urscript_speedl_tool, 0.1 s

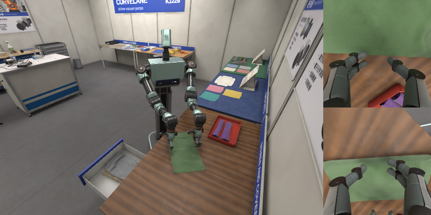R 57 847 770, 0 100 -1, -8 1 100, 47, tips 0 -33 145, 12 31 146, -12 31 147. L 255 846 794, 0 100 0, -11 1 99, 47, tips 0 32 145, 12 -31 147, -12 -31 147. Base. Camera 1716, -1 55 84, 100 2 0

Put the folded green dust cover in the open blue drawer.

speedl(in_tool([-0.008, -0.001, 0.011, 0.00, 0.00, 0.00]), a=5) # right
rq_move(161) # right
set_thumb([0.000, 0.000, 0.000]) # right
set_index([0.000, 0.000, 0.000]) # right
set_middle([0.000, 0.000, 0.000]) # right
speedl(in_tool([0.006, 0.000, 0.012, 0.00, 0.00, 0.00]), a=5) # left
rq_move(161) # left
set_thumb([0.000, 0.000, 0.000]) # left
set_index([0.000, 0.000, 0.000]) # left
set_middle([0.000, 0.000, 0.000]) # left
set_base([0.000, 0.000, 0.00])
